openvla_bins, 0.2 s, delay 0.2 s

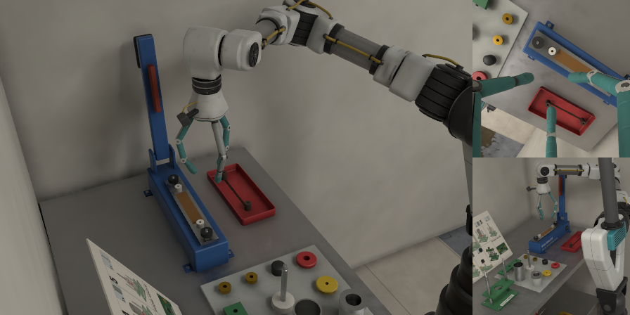R -58 27 1194, 1 83 56, -45 -50 74, 59, tips 0 -36 199, 31 18 199, -31 19 199. Base. Camera 918, -1 -82 -57

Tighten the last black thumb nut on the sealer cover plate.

128 128 128 128 128 128 87 128 128 128 128 128 128 128 128 128 128 128 128
